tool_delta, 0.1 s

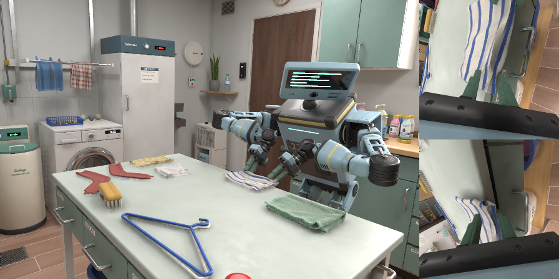R 196 420 1364, -51 68 -52, 52 73 45, 32. L 287 419 1252, -75 63 -18, 52 74 44, 32. Base. Camera 1300, 1 20 98, 100 -3 0

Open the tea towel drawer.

R500500499500500500500 L500500499500500500500 B480509500
